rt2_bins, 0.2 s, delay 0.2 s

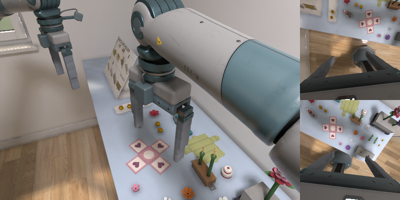R 501 -148 356, 0 0 -100, 0 -100 0, 128. L 449 267 365, 0 0 -100, 0 -100 0, 128. Base. Camera 286 -379 688, 53 62 -58, 76 -65 -1

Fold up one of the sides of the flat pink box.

0 128 127 128 128 128 128 0 128 127 128 128 128 128 0 127 139 121
